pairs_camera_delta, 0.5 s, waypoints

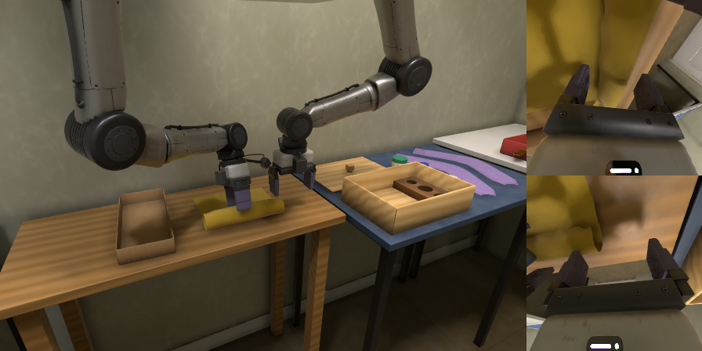R 78 29 855, 0 91 41, 92 -16 36, 94. L -64 74 828, 14 99 9, 37 3 -93, 71. Base. Camera 1203, 0 -91 -41

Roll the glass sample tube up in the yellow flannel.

R: position x=-46 y=+19 z=-21 | L: position x=-61 y=-7 z=-31 rotation rx=+16.0 ry=-2.8 rz=+6.3 grip=+23 | base forward=+0 left=-1 turn_left=+0.0
